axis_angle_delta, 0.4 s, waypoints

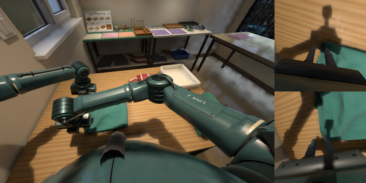R 354 217 861, 21 22 -95, 1 -97 -22, 29. L 506 214 860, -6 21 -97, -2 -98 -21, 30. Base. Head -10 46. Camera 108 -14 1311, 68 -12 -72, -17 -99 0

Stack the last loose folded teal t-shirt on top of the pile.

right position: -0.1 -3.5 3.3; rotation: -1.00 -0.04 -0.01 2.9; gripper: 3.5
left position: 0.0 -3.5 3.4; rotation: -0.99 0.11 0.06 2.4; gripper: 3.5
base: 0.0 0.0 0.0
